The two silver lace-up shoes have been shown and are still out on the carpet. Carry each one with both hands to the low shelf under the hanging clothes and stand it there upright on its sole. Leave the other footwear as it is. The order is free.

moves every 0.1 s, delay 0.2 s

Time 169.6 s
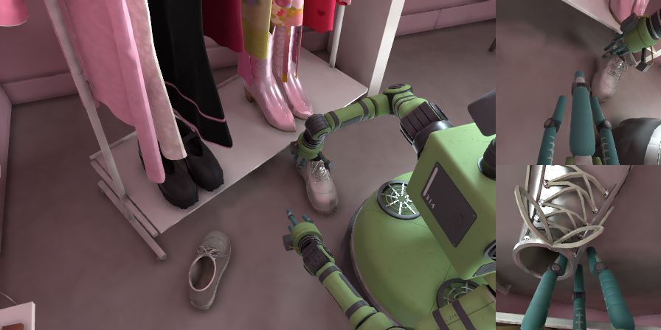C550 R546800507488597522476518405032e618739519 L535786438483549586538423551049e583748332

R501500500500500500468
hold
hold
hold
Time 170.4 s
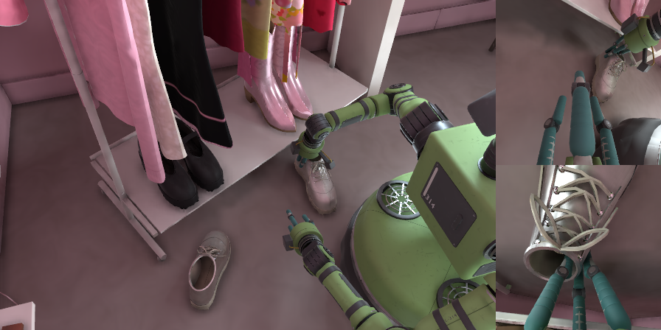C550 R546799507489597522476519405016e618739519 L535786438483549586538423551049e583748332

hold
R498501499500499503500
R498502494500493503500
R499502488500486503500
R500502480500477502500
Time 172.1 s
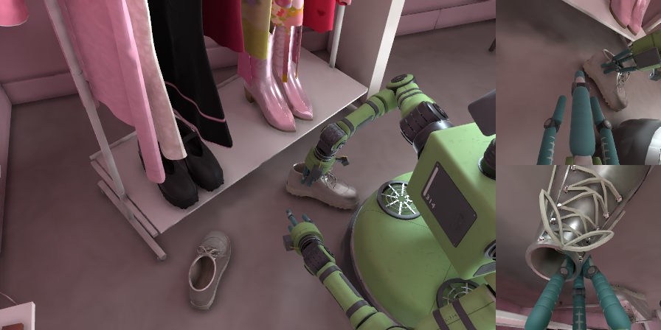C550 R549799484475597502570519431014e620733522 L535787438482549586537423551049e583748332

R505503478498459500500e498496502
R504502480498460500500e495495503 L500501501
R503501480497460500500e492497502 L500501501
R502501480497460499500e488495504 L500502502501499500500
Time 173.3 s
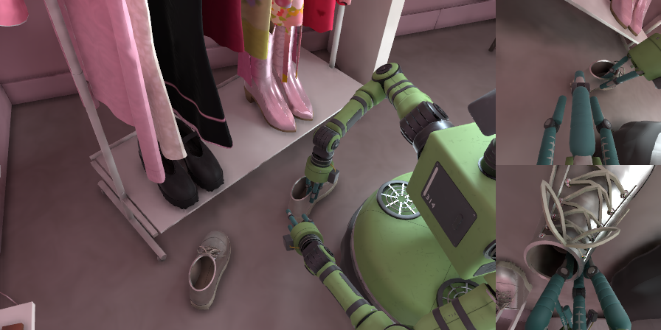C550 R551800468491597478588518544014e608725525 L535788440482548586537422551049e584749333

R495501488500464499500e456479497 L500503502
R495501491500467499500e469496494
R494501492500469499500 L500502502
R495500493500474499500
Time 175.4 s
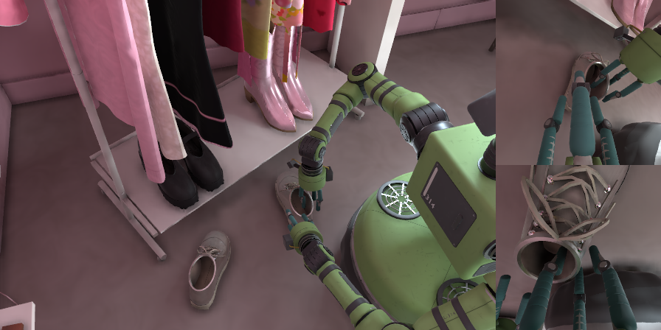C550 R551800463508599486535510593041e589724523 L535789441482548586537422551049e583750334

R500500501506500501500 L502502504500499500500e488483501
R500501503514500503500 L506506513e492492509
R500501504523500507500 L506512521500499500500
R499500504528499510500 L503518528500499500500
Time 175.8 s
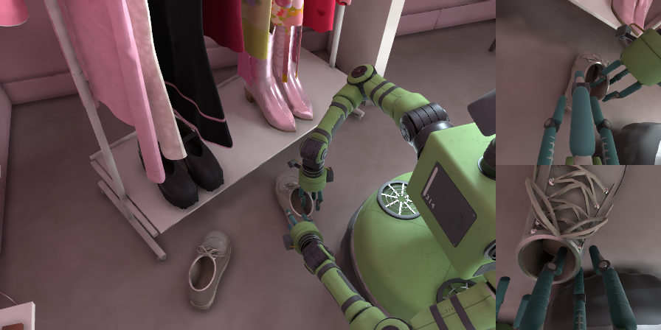C550 R551800464507599490535507594041e589725522 L534789441481548586537422551049e579743333

R498499504529499512500 L499521530
R497498504529499511500 L497520530
R498497503526499510500 L496517525
R498497501522499507500e483525473 L496513519
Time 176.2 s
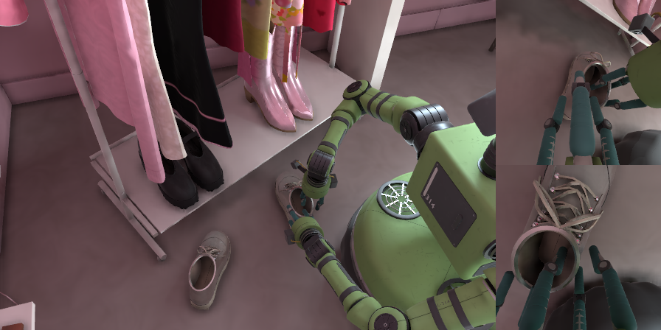C550 R551800465497598520534482592041e585740514 L536795450480548586536422551049e579746344

R499498501518499505479e472505481 L497510513500499501484
R498499501513500503500e472494489 L500506509
R497499502508500501460 L504503506500499500460
L505502504500500500466
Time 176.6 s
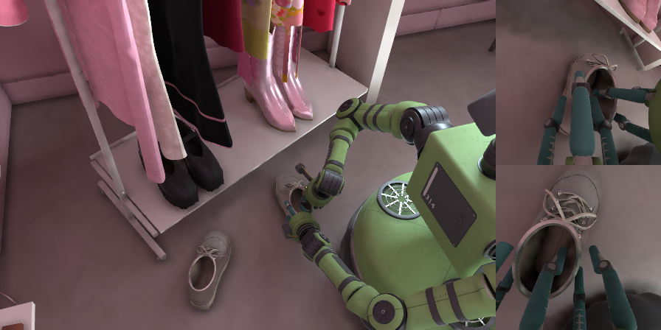C550 R550800465489591541535465587040e581746508 L535799455480548586536422552047e580749350

L506503501499501500500
hold
hold
hold
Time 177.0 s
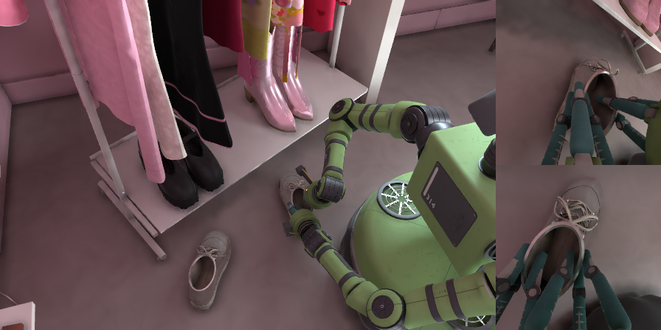C550 R549799465488588547537460584014e576744506 L535799458478548585534422553010e579747352

hold
L502503498
hold
hold
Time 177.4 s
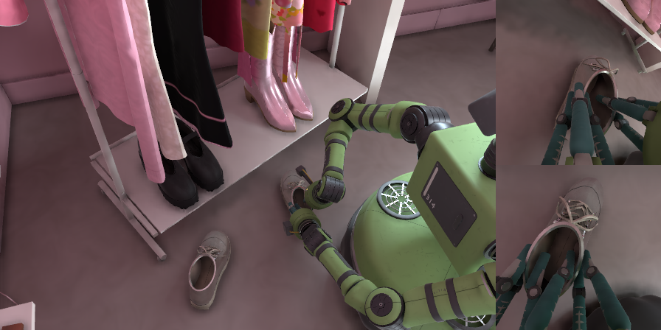C550 R549799465487588547537460584013e576744506 L535799458479549585533422553011e579747352

hold
hold
hold
hold
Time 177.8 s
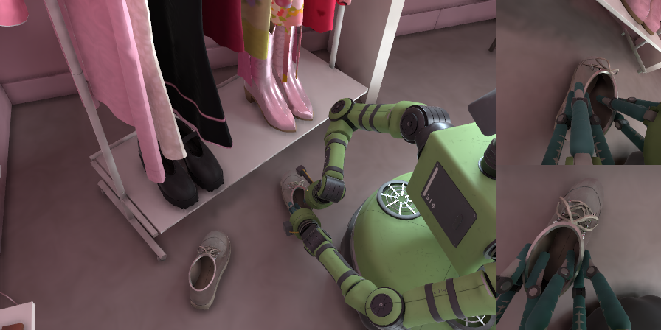C550 R549799465487588547537460584013e576744506 L535799458479549585533422553011e579747352

hold
hold
hold
hold
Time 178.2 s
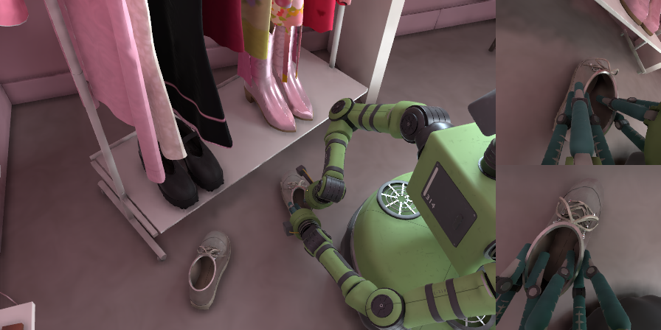C550 R549799465487587547537461584013e576744506 L535798458479548585533422553011e579748352

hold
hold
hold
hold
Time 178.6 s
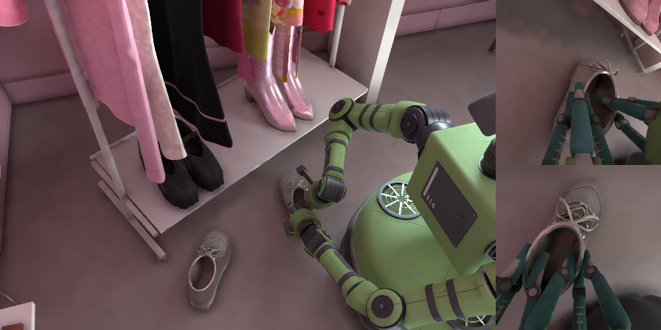C550 R549799465487587547537461584013e576744506 L535798458479548585534422552011e580748352

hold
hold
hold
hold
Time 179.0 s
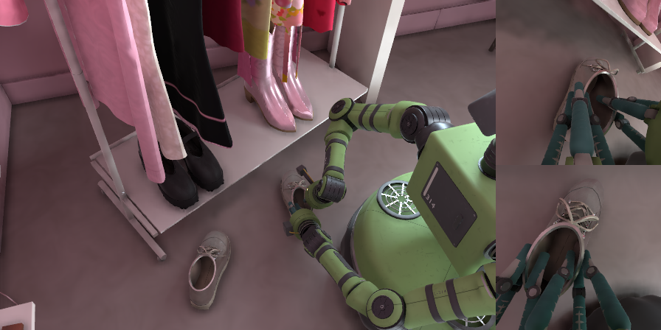C550 R549799465487587547537461584013e576744506 L535798458479547586534422552011e580748352

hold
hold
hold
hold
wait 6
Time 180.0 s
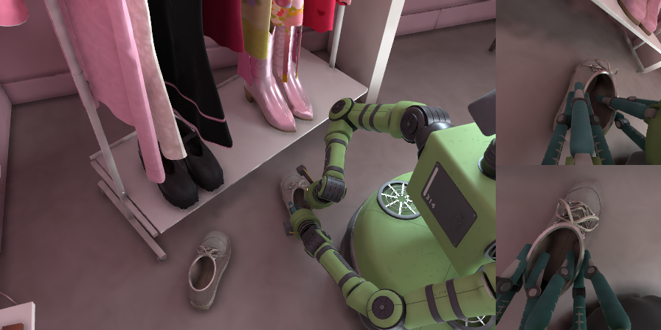C550 R549799465487587547537461584013e576744506 L535798458479547586535422551011e580748352

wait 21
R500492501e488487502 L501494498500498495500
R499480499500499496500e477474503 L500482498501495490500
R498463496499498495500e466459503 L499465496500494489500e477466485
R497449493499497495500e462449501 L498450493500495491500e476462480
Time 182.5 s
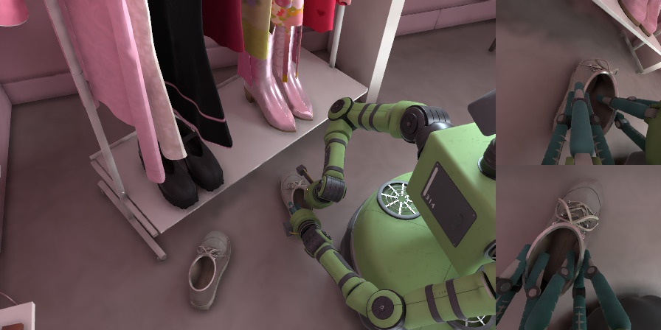C550 R550798465488588547536460584013e575743506 L535798457479548585532421552011e580748351

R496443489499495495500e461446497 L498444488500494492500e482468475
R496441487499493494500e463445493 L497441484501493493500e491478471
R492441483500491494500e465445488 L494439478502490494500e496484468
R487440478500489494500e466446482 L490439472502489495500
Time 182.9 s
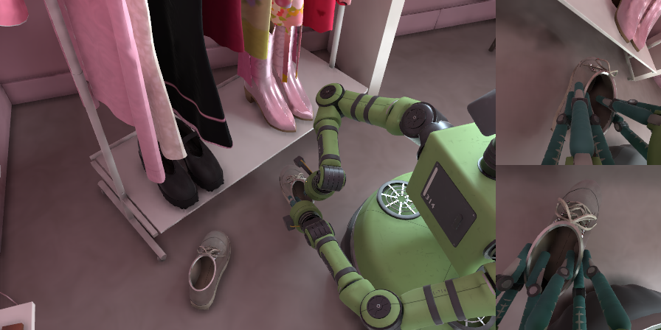C550 R548783463490588546531459586014e564730506 L534784455479551583521419555011e573738346

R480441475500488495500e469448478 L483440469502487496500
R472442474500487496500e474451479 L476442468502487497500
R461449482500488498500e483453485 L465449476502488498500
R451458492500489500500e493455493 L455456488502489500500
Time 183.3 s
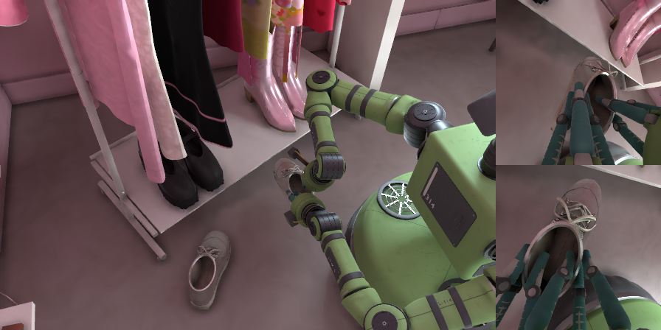C550 R544765456490589544519458589014e553713502 L531766446471553580509419557012e572733336

R445471509499491502500e505459505 L449469506502492503500
R444483525499492504500e515472517 L447479523501493505500
R448493538500493505500e522488526 L450489536501494506500
R453501545500493506500e525500528 L456496543501494507500
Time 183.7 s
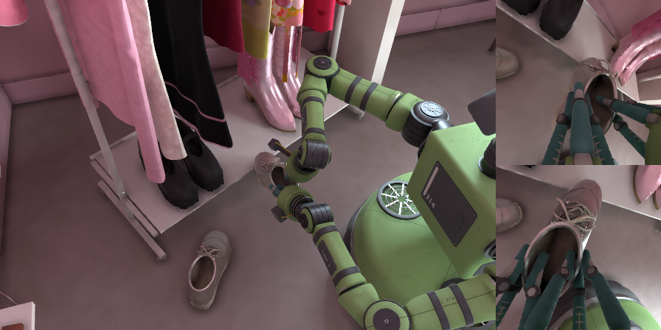C550 R526751456484589542508458591013e551696500 L515753444462553576503418558012e568724338

R461505545500493505500e526505528 L463501543501493507500
R468508542500493505500e525506525 L470503540501493506500
R475508535500493504500 L477504534501493505500
R481507528500494503500 L483504527501494504500
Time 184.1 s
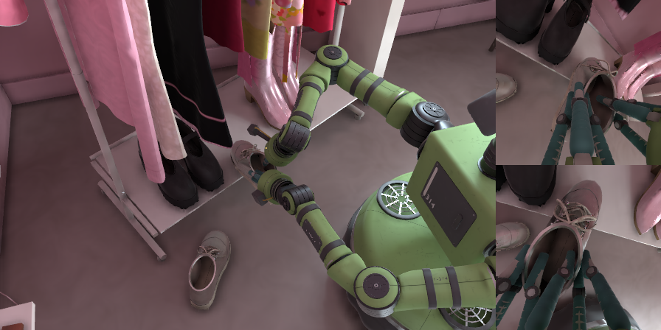C550 R514752468477588540505460591012e556696507 L503752455454550573504419558011e567722352

R488505519 L489502519
L495501511501497502500
R498502504
hold
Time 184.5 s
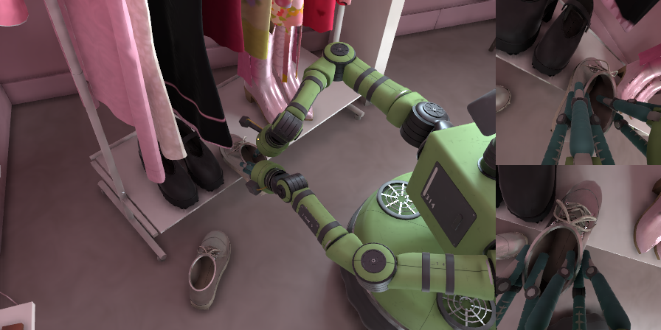C550 R508753477471588538501460592012e563697512 L498754463449549571503419558011e568722366

hold
R501501500
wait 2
Le497493500
Le496488499
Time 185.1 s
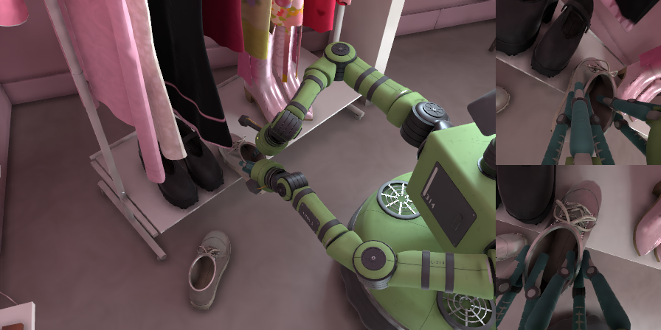C550 R507754477471588538500460592012e563698513 L498754464448549570503419559011e568722367

R500501499500500501500 L499499500500500501500
R500504499499500502500 L499500500499500502500
R500506499498500503500 L499502500499500504500
R500507499 L499503501499500504500
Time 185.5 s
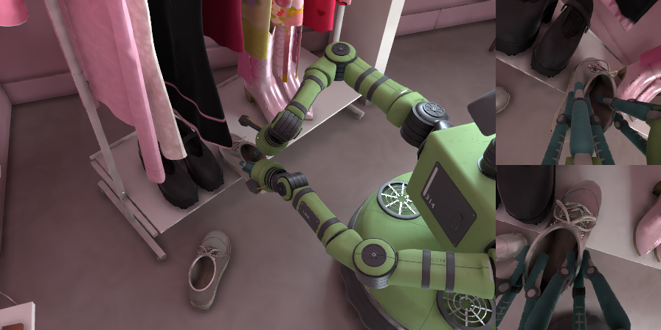C550 R508754477471588538501460592012e564698513 L498754464448549570503419559011e568719367

R500508499499499502500 L499504501
R500508499 L500505501
R501508499 L500506501
R501508499 L500506501
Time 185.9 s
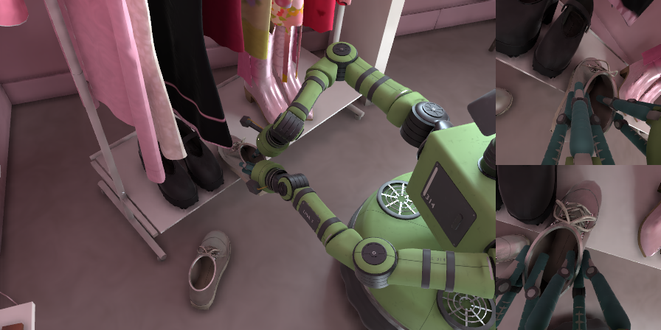C550 R507756477468587536502462593012e565699514 L498755464446548569506420560011e568719367

R501509499 L500507501
R500499500500500499500 L500498500
R500498500
hold
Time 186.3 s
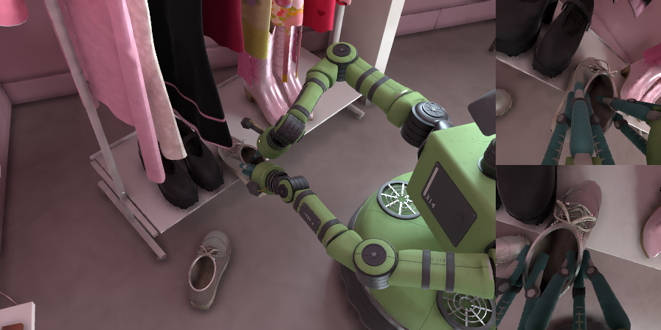C550 R507757477466587537502462592012e565699514 L498757464446547570507420560011e568721367

hold
L499498500500500500500
hold
R501500499 L499500501499501502510
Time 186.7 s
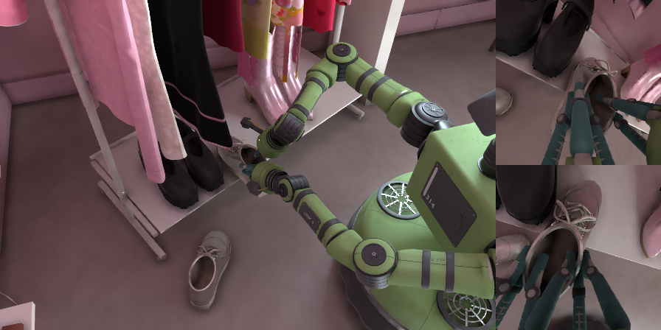C550 R507757477467587536502462593012e565699514 L498756464446548569506420560011e568720367

R501502498501499499500 L499501501496503506509
R501503498 L498501501495505508537
L497503498
L499499495
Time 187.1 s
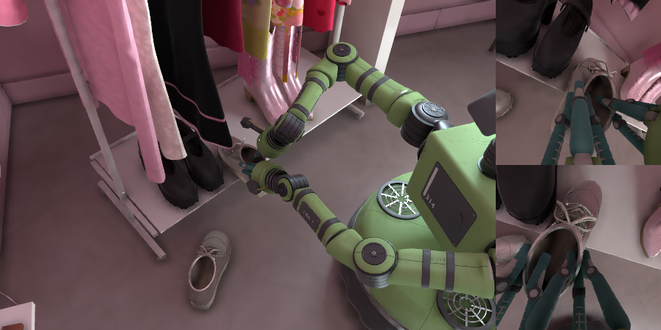C550 R507757477467587536502462592012e565699514 L498756464446548569509421561020e568720368

L505494489499501501500
L513486480
L520478471e493495452
L526471465e494493445
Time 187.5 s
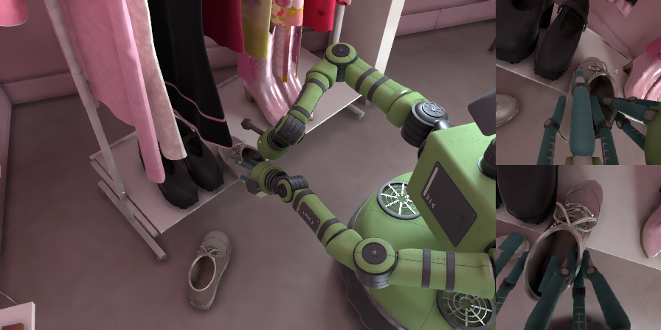C550 R508757477467587537501461592012e564699514 L497756463446548570515424563049e568719366

L529469461e497493443
R499500502498499497500 L527472465500500500500e499492452
R498497507495499495500 L519481474
R497495514493499494500 L512488484
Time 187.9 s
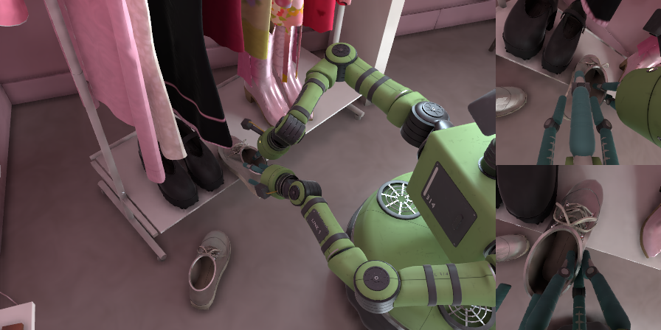C550 R508757477467587537501461592012e564699514 L505748453446548569515424564049e566718351

R498495523493500494500 L507494491
R499497531 L505495493
R500498538497501497500 L504496495
R502498542 L503496497
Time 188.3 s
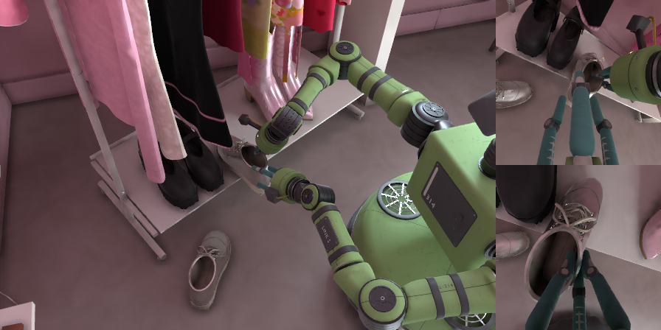C550 R507756480470590531498467594012e568699516 L510743447446548569515424564049e566716342

R502499543
R504500543501501500500
R505501543503501502500
R506503542505500503500
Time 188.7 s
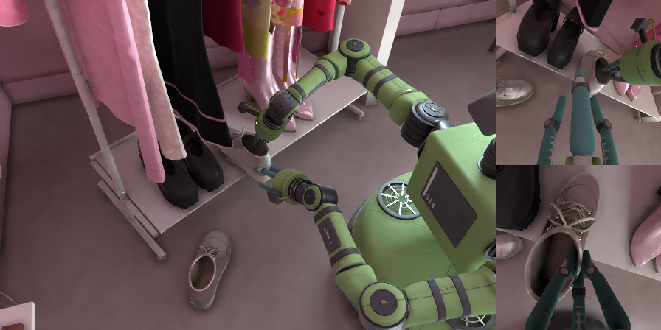C550 R507756493472592528497470595013e578701522 L511742445446548569515424564049e566716340

R505503531505500503500
R503500517
R502498507502500502500
hold
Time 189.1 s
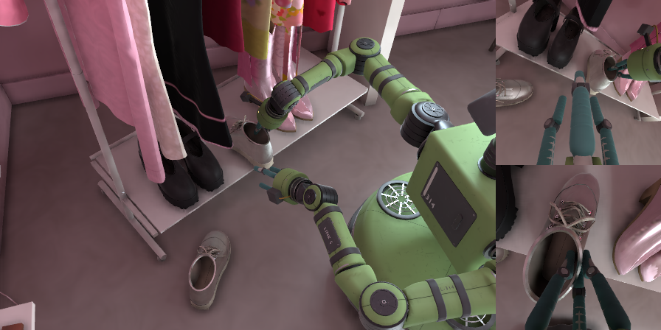C550 R509757505471590532498466594013e585702525 L511741445446548569515424564049e566716340

R500498501
hold
R500499500
R500501500
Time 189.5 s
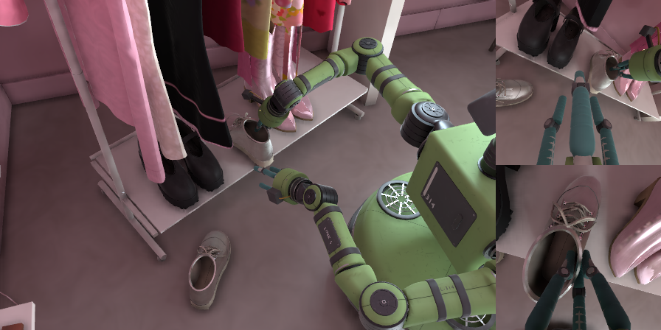C550 R509757506470590533498465594013e586702525 L511741445446548569515424564049e566716340

R501503502
R502503512
R503503523
R504502534
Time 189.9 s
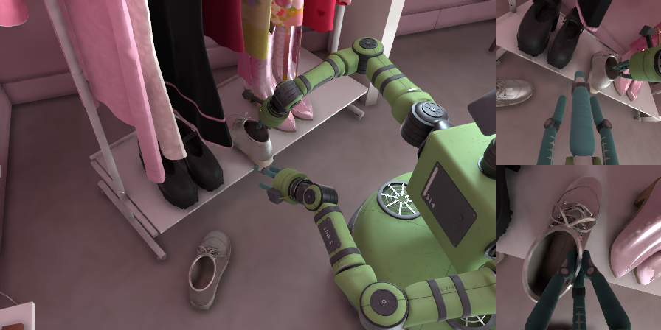C550 R509757506469589533498465594012e586702525 L511741445446548569515424564049e566716340

R505501539
R505500538
R505501533501501499510
R503501522500501499507
